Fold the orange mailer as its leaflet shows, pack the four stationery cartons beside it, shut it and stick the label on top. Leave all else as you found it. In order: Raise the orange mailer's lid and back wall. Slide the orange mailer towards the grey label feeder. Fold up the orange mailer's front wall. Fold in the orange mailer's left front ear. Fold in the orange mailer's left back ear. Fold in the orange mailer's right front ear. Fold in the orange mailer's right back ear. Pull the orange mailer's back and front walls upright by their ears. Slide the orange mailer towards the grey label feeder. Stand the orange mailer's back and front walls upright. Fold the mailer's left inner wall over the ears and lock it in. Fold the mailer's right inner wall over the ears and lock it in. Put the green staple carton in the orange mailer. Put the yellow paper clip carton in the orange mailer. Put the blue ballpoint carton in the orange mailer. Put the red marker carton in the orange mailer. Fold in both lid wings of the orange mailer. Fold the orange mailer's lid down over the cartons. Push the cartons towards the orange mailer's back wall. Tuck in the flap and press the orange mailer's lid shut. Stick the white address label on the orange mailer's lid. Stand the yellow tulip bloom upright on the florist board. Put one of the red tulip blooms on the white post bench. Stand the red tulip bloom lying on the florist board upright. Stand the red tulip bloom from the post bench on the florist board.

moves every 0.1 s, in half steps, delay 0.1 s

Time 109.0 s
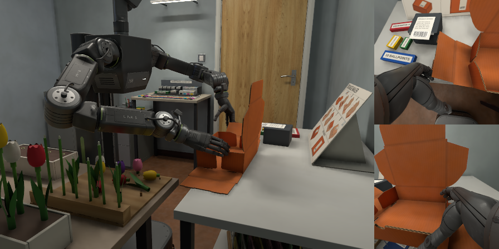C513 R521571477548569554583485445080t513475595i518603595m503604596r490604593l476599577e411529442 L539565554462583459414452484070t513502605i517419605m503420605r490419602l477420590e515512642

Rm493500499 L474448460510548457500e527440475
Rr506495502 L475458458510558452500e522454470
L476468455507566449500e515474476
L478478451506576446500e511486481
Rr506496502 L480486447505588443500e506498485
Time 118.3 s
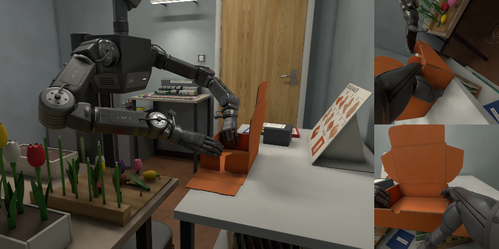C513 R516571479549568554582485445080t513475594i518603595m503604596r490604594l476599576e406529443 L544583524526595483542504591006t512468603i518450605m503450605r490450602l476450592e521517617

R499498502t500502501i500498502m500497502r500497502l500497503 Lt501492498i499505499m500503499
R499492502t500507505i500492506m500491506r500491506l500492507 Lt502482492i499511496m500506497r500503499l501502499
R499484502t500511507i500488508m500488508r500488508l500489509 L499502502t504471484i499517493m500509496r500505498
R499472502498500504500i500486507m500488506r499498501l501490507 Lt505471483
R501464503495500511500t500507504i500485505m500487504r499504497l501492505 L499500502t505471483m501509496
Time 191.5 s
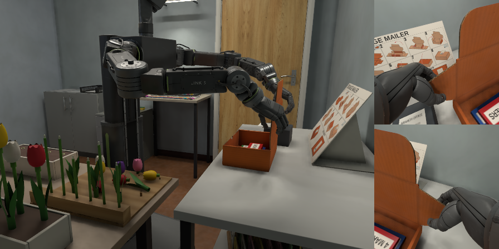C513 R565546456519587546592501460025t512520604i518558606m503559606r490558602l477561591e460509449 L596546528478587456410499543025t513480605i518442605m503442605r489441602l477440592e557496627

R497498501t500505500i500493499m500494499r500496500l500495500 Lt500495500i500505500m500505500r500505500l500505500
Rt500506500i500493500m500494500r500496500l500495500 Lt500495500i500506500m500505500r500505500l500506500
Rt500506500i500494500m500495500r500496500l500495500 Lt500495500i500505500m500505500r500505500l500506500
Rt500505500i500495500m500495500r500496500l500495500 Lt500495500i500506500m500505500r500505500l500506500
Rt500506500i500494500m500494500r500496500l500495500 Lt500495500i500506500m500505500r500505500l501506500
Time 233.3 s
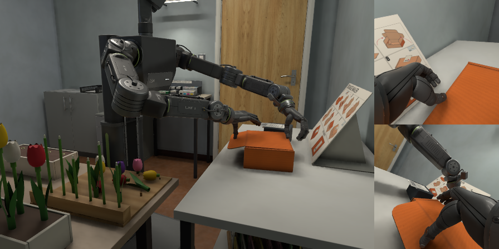C513 R556563512540583538579448531080t512487601i517589604m503589605r490590602l476588586e457523453 L598565495475590463426507566025t514479605i518442605m504442605r490441602l476440592e552516590

R479520504510474483500t502500500
R478522499512470479500 Lt497500499
R478524499512470477500 Lt497500500
R482526501513474481500t500499499
R487528501511482485500 Lt496500501
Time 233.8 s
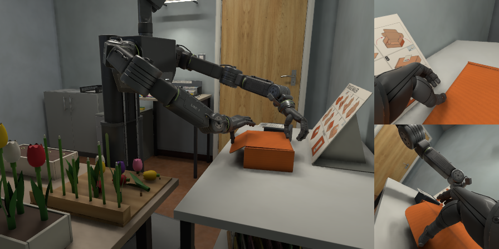C513 R552566513543574552563434541080t515487602i517589604m503589605r490590602l476588586e466507451 L598565495475590463426507566025t514480604i518442605m504442605r490441602l476440592e552516589

R492528499510488487500
R495528498509494489500t498498499 Lt496500501
R496530500508498491500
R497522501506500492500t498496498
R500512500t496499499 Lt495500500
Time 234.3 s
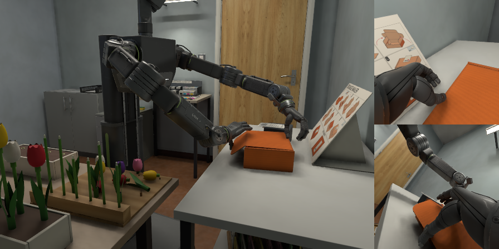C513 R550572513545566559554427541080t515487601i517589604m503589605r490590602l476588586e468511454 L597565495475590463426507566025t514479605i518442605m504442605r490441602l476440592e552516589

hold
Rt496500500
Rt496499500
hold
Rt496499499
R502494501501502498500t496499499
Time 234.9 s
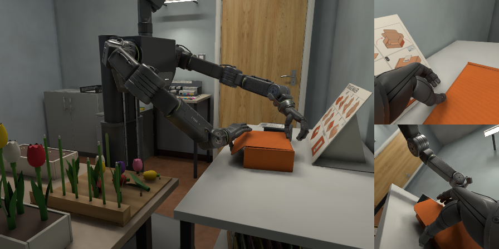C513 R550572513546565560553426540080t514488602i517589604m503589605r490590602l476588586e468513454 L597565495475590463426507566025t513479605i518442605m504442605r490441602l476440592e552516589

R503482499502502496500t495499499
R503470497504504495500 L498508499t495501500
R507462494504506495500
R513458495503512497500 L498506499
R521454492502520496500e479496488 L499506502t496506501
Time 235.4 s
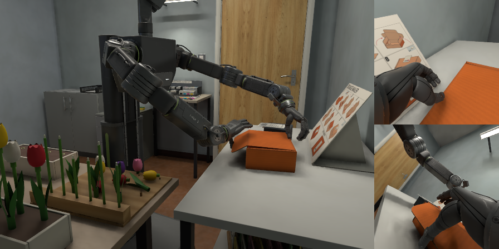C513 R551568512550563559553424537080t513484600i517589604m503589605r490590602l476588586e466513453 L598565495475590463426507566021t511475604i518442605m504442605r490441602l476440592e552516589

R528452491500528500500e476504490 Lt497508501
R535452489497532503500t494504501 L497504501t499511502
R536458492494530508500 Lt500514502
R534470493493524510500t493506502 Lt501516503
R529478493494518513500 Lt502518503
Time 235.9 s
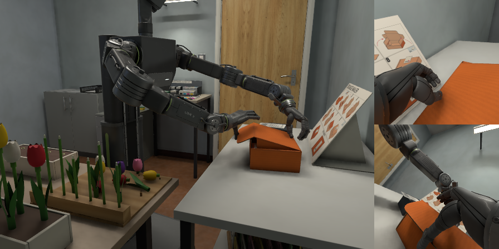C513 R557558509559566547563426526080t514480598i517589604m503589605r490590602l476588586e460514450 L598564495476590463426507566016t509471602i518442605m504442605r490441602l476440592e552516589

R526480496495514511500t492507503 Lt503520503
R524480500495512511500e511502505 L496508500t504522503
R527482503495512515500t491507502e542450499 Lt504523503
R535486500494514519500e567410501 Lt503524503
R541492492492516523500t493507502 Lt503524503
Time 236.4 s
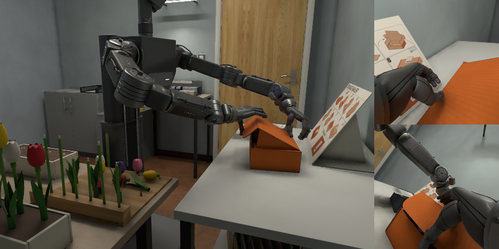C513 R563555508556574538573435520080t510480598i517589604m503589605r490590602l476588586e460516451 L599564495476590463425508566019t512473603i518442605m504442605r490441602l476440592e552515589

R542496488493516521500 Lt503525502
R531498490493512516500t496507503 Lt501524501
R518496493t498506503 Lt498523501
L491510500t496521501
Rt500504502 Lt495519501
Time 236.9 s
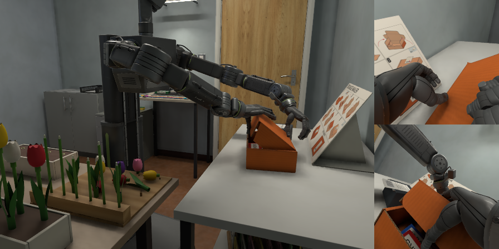C513 R569556506549582530582445515080t508482599i517589604m503589605r490590602l476588586e473499453 L599564495475589463425507566027t518481604i518442605m504442605r490441602l476440592e552515589

Lt494519500
Rt501504502 Lt493516500
Lt492514500
R492494503500498500500t501504502 Lt491513500
R479490504500496500500t501504502 Lt490512499
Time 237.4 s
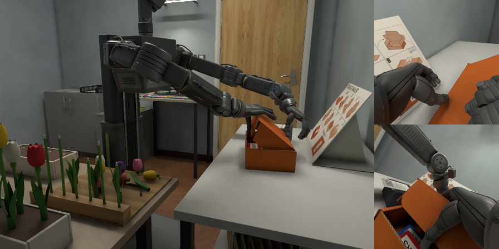C513 R569555506549582530582445516080t510482599i517589604m503589605r490590602l476588586e473498453 L599564495475589463425507566030t518484606i518442605m504442605r490441602l476440592e552515589

R470482504t501504502 L495510502t489511499
R464476506501496498500t501504502 Lt488510499
R464468508t501503501 L499504502t488509499
R461462509502498496500 L501498503t488508499
R458458510502498495500 L506494501
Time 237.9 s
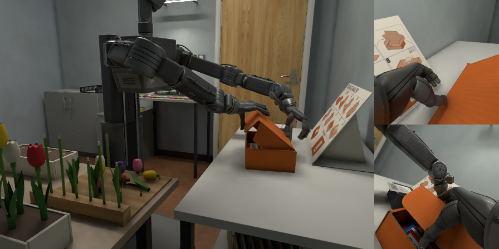C513 R563552507549582531582445517080t512483600i517589604m503589605r490590602l476588586e469495451 L598564494475589463425507566029t513483605i518442605m504442605r490441602l476440592e552515589

R453458512501498492500t499503501 L513490499498498499500t494505500
R449466512501498492500 L521498498494494504500t498502500
R448480510501500494500t500503503 L526512496490490507500t504494500
R447492507500502496500t501503503 L521530496490490507500t507491500
R447500505498502495500t501503502 L510542498t507492500
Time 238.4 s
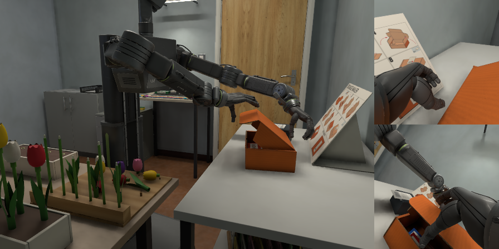C513 R553544508553579532579441517080t512487601i517589604m503589605r490590602l476588586e461490447 L602564494474588460423507564034t505488604i518442605m504442605r490441602l476440592e550515585

R447500505 L497540501t505495500
R447500505497502497500 L489526504
R456500505 L489510506
R474500504499500497500 L490504507500500500500t500499500
L494500504
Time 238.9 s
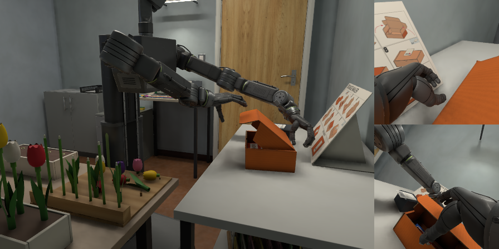C513 R542544509556578529577438516080t513490603i517589604m503589605r490590602l476588586e454491444 L603571493474587457422507562026t513480604i518442605m504442605r490441602l476440592e547519581

hold
hold
hold
R498498504
R497496512503496499500
R493496521505492498500
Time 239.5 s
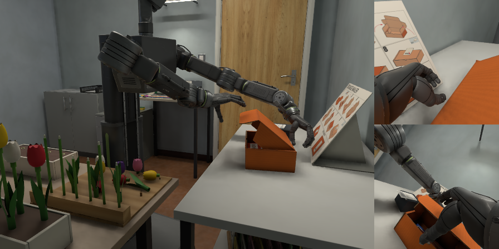C513 R541544509556577530577438517080t513490603i517589604m503589605r490590602l476588586e453492444 L603571493474586457422507562025t513480604i518442605m504442605r490441602l476440592e547519581

R487494534510484498500
R480496546512478499500e502516501
R470498559513470499500e500520500
R460500566515464500500e499526502
R451506570514460504500e496532500
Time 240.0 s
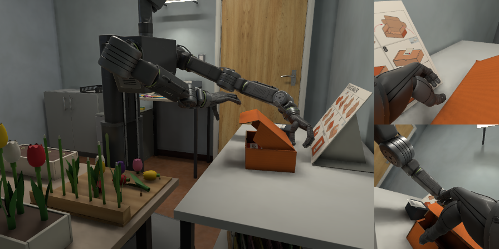C513 R538544517552574542574436522080t513490603i517589604m503589605r490590602l476588586e453494444 L603571493474586457422507562025t513480604i518442605m504442605r490441602l476440592e547519581

R443516569509458508500e495538502
R436530566505458513500e494544504
R434542556496460518500
R434556545488466521500e489548506
R441566529481474524500e484560506
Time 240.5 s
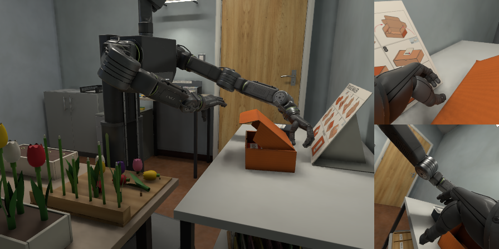C513 R524550533528575560568441543080t513490603i517589604m503589605r490590602l476588586e451502444 L603571493474586457422507562025t513480604i518442605m504442605r490441602l476440592e547519581

R452574514474486524500e488550508
R469576497469500521500e488544508
R489574480464516517500e490538509
R507566464465528511500e487538510
R524554451468540503500e484538511
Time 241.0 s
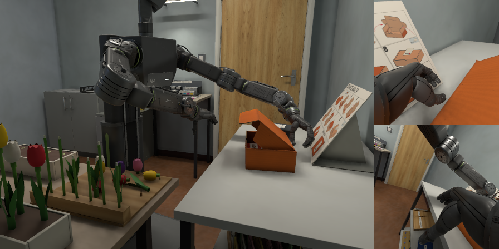C513 R516566532512589543575463555080t513490603i517589604m503589605r490590602l476588586e448513446 L603571493474586457422507562025t513480604i518442605m504442605r490441602l476440592e547519581

R536540444471548496500e483538510
R542522440477554488500e482536512
R544506439485556480500e480534511
R546492441492556474500e480532511
R541480446495552472500e483528510
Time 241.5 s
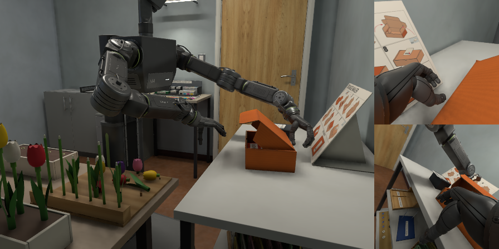C513 R525573518529594519589466529080t513490603i517589604m503589605r490590602l476588586e443521448 L603571493474586457422507562025t513480604i518442605m504442605r490441602l476440592e547519581

R534472452500544470500e485522509
R527470459502538470500e488518508
R521470468502530475500e490516507
R514476478503522479500e493512506
R508482486502514486500
